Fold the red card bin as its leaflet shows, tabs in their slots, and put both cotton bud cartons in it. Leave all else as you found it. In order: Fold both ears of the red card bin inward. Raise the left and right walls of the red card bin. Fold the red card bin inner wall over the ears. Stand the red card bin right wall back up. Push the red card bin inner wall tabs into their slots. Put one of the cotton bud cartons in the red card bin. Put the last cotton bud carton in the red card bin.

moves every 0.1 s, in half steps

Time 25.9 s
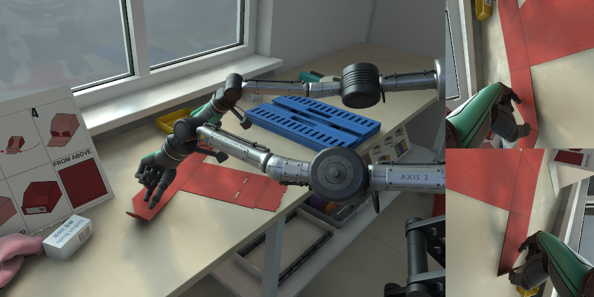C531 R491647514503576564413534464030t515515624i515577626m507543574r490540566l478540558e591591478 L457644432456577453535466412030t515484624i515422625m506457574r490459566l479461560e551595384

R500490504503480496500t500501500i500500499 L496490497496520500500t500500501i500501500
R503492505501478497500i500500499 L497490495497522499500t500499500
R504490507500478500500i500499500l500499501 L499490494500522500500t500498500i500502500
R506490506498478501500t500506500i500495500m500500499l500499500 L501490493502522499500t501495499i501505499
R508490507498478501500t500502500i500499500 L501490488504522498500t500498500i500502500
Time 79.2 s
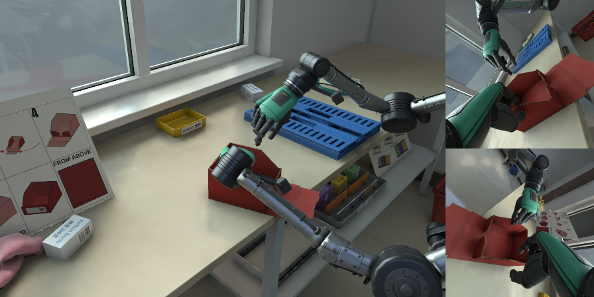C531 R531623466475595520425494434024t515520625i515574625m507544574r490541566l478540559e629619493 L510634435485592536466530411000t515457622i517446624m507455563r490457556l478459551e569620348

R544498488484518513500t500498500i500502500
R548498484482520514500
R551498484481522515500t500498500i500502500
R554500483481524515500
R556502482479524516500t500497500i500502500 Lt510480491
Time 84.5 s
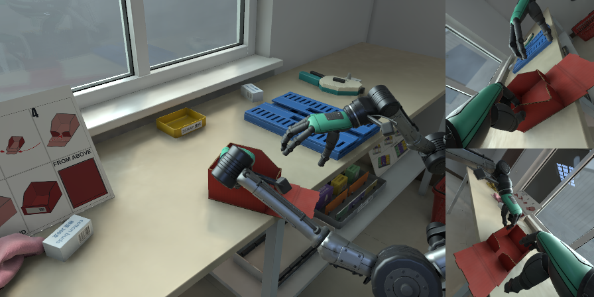C531 R553628449462592503408462499085t515500626i521599626m504602625r487599622l472599605e656642477 L510634435485592536466530411000t516457622i517446624m507455563r490457556l478459551e569620348

R506524465493524499500t500501499i500496500r500495500l500498501
R509528466497522499500t500498499i500498500m500495500l500496502
R513528464501518502500t500501499i500497500m500495500r500495500l500494503
R515532460501516506500t500503500i500496500m500495500r500496500l500495502e525508480
R519536456505516513500t500504500m500495500l501499501e539508484
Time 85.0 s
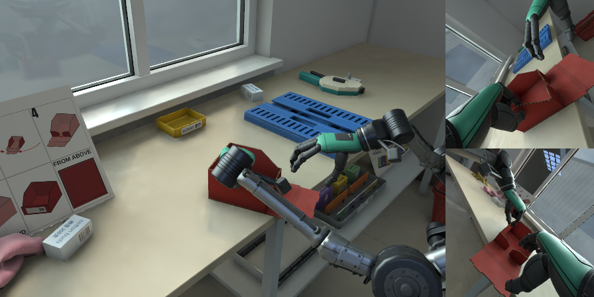C531 R557635440460591508410459516077t516501625i521593626m504594625r487592622l472593608e661646467 L510634435485592536466530411000t516457622i517446624m507455563r490457556l478459551e569620348

R525540453509516520500t499504500i500497500m500495500r500496500l501497501e554510478
R527542449510514527500i500497500m500495500e562508476
R528544451511512530500t500504500i500497500m500495500r500496500l500496501
R526546455511510533500i500497500
R524548460509508534500t500504500i500497500m500497500r500497500l499499500
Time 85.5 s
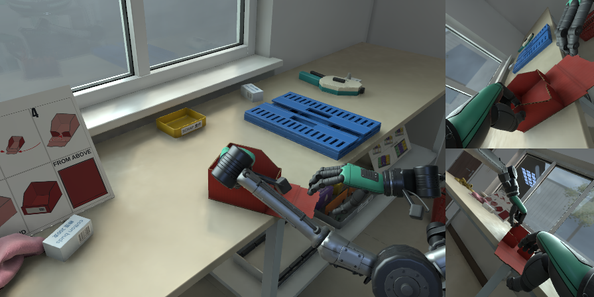C531 R563646427439576522427435521066t515506625i521588626m504587625r487587622l473586610e676648461 L510634435485592536466530411000t516457622i517446624m507455563r490457556l478459551e569620348

R517548473503506532500i500497500m500498500
R511548483499502528500t500503500i500497500m500497500r500497500l499500499
R505554488492498527500i500497500l499501499e504496525
R501558493488496529500t500503500i500499500m500499500r500496500l499500499
R498560496485494531500t501513499i500494500m500496500l499501498
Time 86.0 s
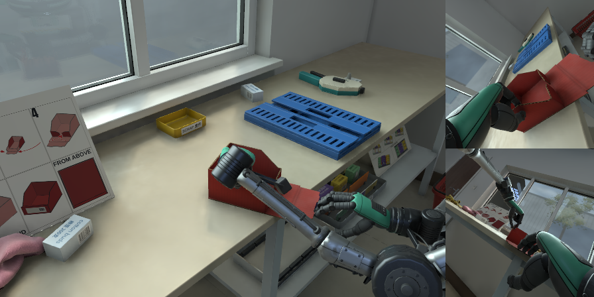C531 R565660423420558519447419525059t515511625i521584626m504584625r487583622l473581611e680647464 L510634435485592536466530411000t516457622i517446624m507455563r490457556l478459551e569620348

R496556497485492528500t500502500i500497500m500497500r500498500l499504498
R496536497491494516500t500510499i500494499m500495499l500502498e473498521
R497512499497498506500t499495500i500500499m500500499l500501499e469496523
R498504501498500501500t500498500i500499500m500499500r500498500l500498500e471496522
R496512497495498507500e475498513
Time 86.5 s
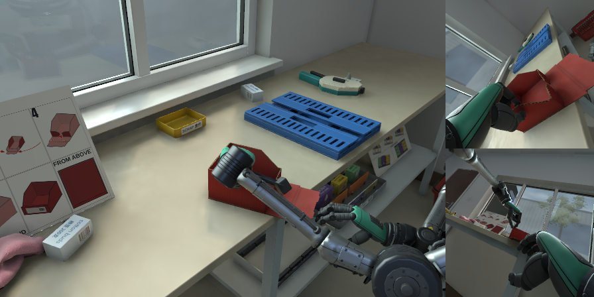C531 R565666422413548512456415528051t515514624i521580625m504580625r487581622l472583609e674646470 L510634435485592536466530411000t516457622i517446624m507455563r490457556l478459551e569620348

R492526498491496514500t500501500i500498500r500498500l500498500
R486520499493498513500t500503500r500498500l500498500
R478508501496502509500t500510499i500496500m500498500r500496500l500496500
R469498505501504506500t500502500i500498500m500496500r500497500
R462494509502506504500t500508499i500495500l500498500
